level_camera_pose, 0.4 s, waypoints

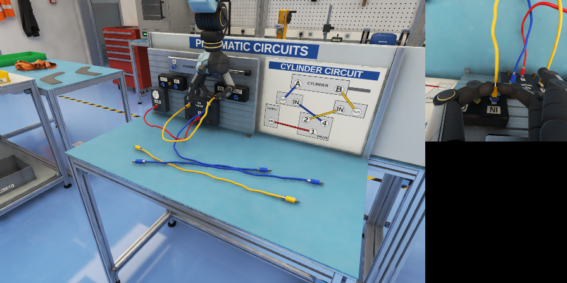R 9 309 911, 4 99 10, -89 -1 46, 4, tips 0 -16 156, 30 95 177, 0 11 159, -30 96 176. Base. Camera 1268, 0 48 88, 100 1 0
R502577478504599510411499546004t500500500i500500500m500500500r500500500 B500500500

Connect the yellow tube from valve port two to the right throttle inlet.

R503577479505599510411500546000t500522486m500465473
